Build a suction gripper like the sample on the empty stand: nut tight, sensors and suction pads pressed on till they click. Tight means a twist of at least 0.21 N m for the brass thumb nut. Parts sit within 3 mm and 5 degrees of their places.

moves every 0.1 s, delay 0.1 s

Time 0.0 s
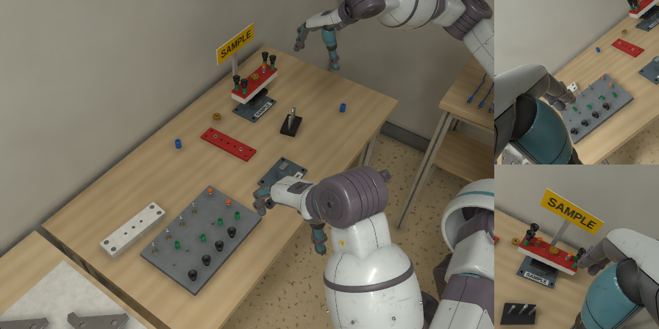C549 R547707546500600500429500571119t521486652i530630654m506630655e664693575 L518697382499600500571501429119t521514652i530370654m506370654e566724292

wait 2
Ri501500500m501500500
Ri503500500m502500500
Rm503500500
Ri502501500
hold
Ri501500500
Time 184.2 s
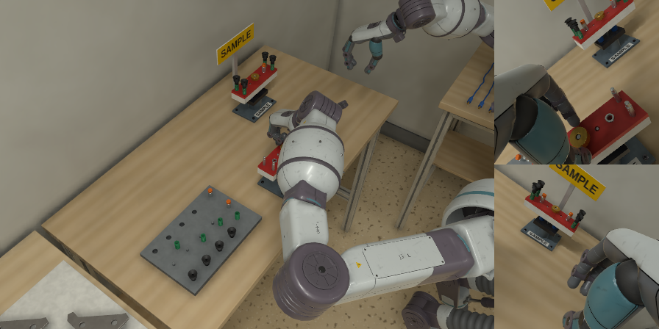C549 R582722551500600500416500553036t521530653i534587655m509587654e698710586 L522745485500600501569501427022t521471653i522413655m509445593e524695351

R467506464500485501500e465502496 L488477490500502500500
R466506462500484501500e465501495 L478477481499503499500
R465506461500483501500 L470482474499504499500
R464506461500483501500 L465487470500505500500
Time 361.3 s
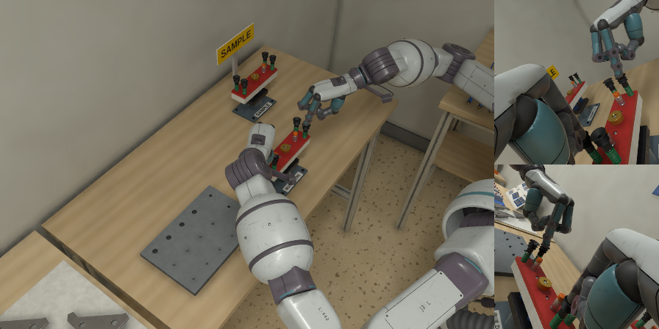C549 R539733502455589490414454479000t529554600i526560654m509555593e670741580 L506735469505588547491547412000t530446600i526440654m508446593e538715319

R499501500 L499500501
R499499500 L500499501
R500498500i501493497 L500497501
R500497500i501493497 L499496501i500499500
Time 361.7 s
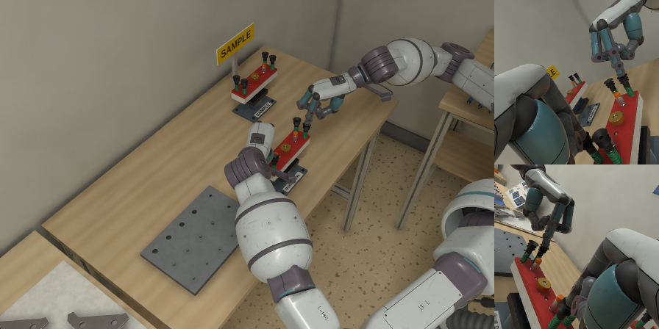C549 R539733502456589490414454479000t529554600i527554651m509555593e669740580 L506734470505588546491547412000t530446600i526441653m508446593e538715320

R500495500i500497499 L499494500
R500493500i499502501 L500493500
R500493500i499503501 L501493500i500498501
R500494500i499503501 L501494500
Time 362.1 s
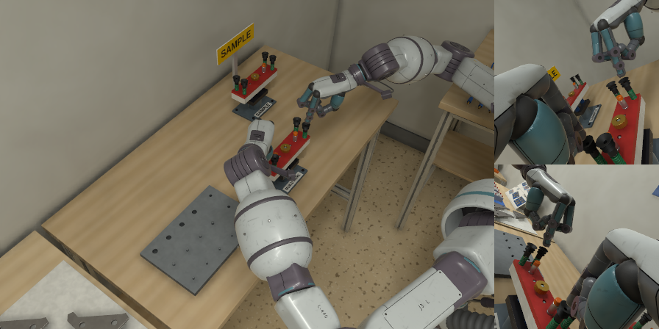C549 R539730502455589490414454479000t529554600i526558653m509555593e669738580 L506731470505588546491547412000t530446600i526441654m508446593e537714320

L500496500i500499500
R500499501 Li500501500
hold
hold
hold
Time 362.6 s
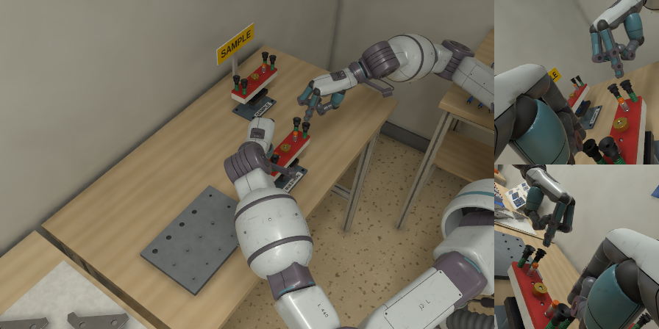C549 R539729502456589490413454479000t529554600i526560654m509555593e669738580 L506730470505588546491547412000t530445600i526440654m508446593e537714320

R498495501e500494501 L505496496
R496492503 L511493491i500501500
R490495507 L515498488
R485501511500499500500 L515506489i500501500
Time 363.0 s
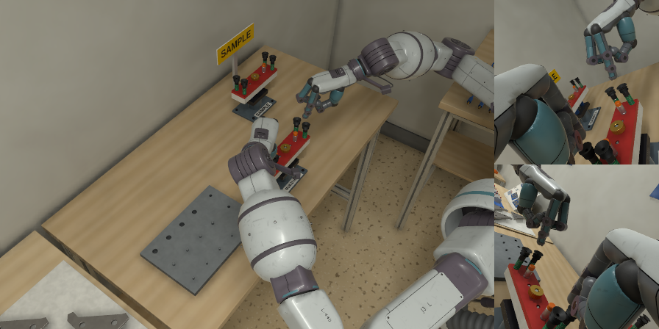C549 R537727504456589490414454479000t529554600i526560654m509555593e668735580 L510729467505588546491547412000t530445600i526440654m508446593e540716317

R485506510 L508507494
R490508507 L502504498
R496505503 L500501500
R499501501
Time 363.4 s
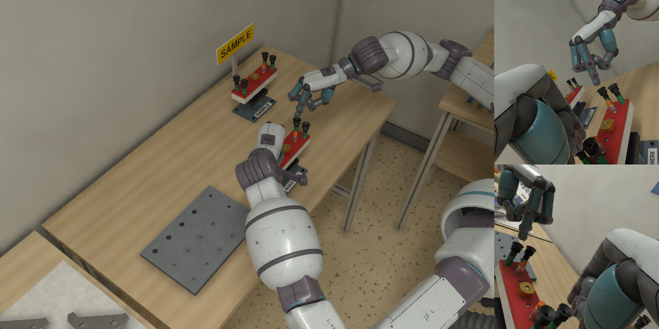C549 R532729507456589489414455478000t529554600i526560654m509555593e666737579 L512731465505588546491547412000t530445600i526441654m508446593e541719315

hold
hold
hold
hold
R501503500 L500503501
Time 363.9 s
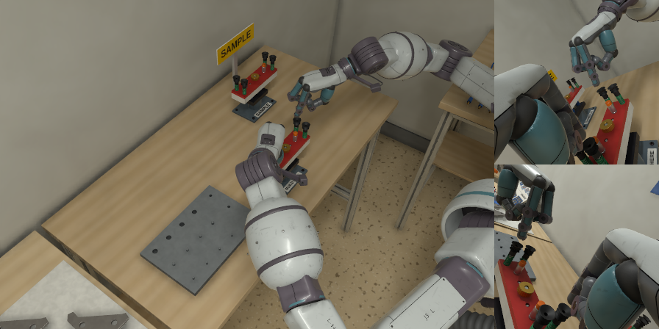C549 R532729507456589489414454478000t529554600i526560654m509555593e666737579 L512731465505588546491547412000t530445600i526441654m508446593e541718315

R501506500 L500506501500501500500
R500507500 L500507501
R500506500 L500505500
R500505500 L500504500
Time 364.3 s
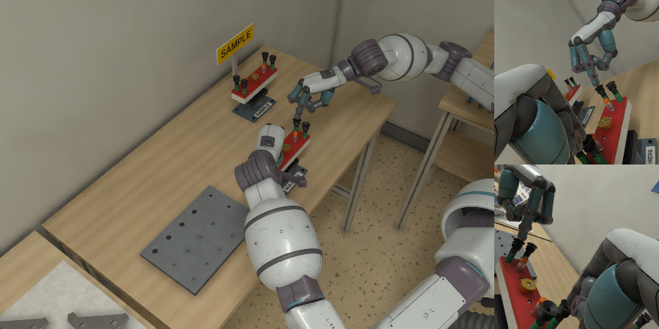C549 R533732507456589489414454478000t529554600i526560654m509555593e667739579 L512733465506588546491547412000t530445600i526441654m508446593e541719315

R500504500 L500504500
R500504500 L500503500
R500503500 L500503500
R500503500i500499500 L500504500
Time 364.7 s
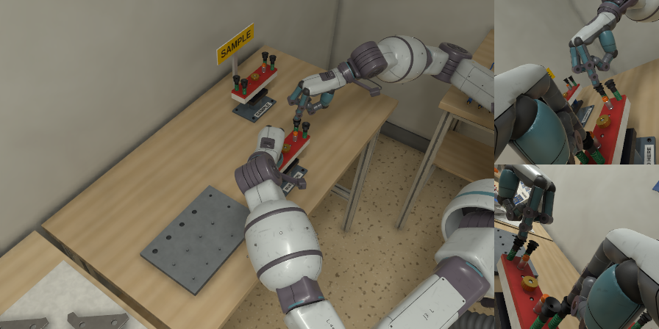C549 R533733507456589489414454478000t529554600i526560654m509555593e667740579 L512734465506588546491547412000t530445600i526440654m508446593e541719315

R500504500 L500505501
R499506500 L500506501
R499507501 L499507501i500502499
R499508501500501499500 L499508501
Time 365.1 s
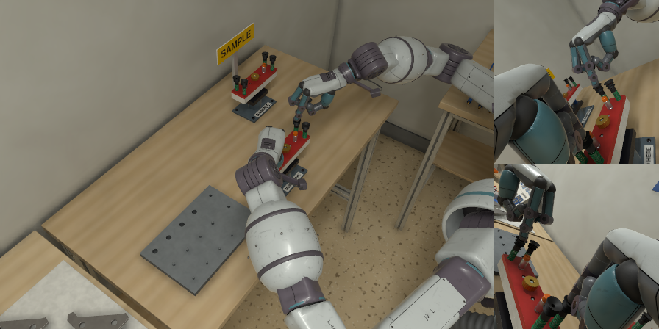C549 R533733507455589489414454478000t529555600i525563655m509555593e668740579 L512734465505588547491547412000t530445600i526439654m508446593e541719315

R498509501 L499509501
Ri501496499 L499510501
R497510501 L498509501i501504499
Ri501494498 L498510501i501505498
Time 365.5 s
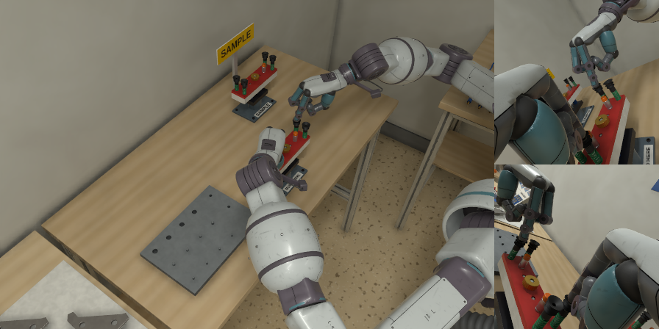C549 R533734507455589489414454479000t529555600i526563655m509555593e668741579 L513735465505588547491548413000t530445600i525437655m508446593e541719315

R498509501i501493498e501499501 Li501506498
Ri501493498
R497510501 Li501509497
Ri501492497 Li502510497
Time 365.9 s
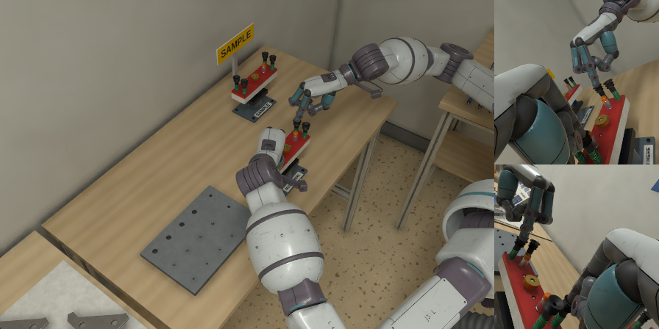C549 R533734507455588489414453479000t529555600i526562654m509555593e668740579 L513735465505588547491548413000t530445600i525438654m508446593e541720315

Li501507498
hold
R497509501i501495498 Li501506498
R497508501i501493498 L498508501
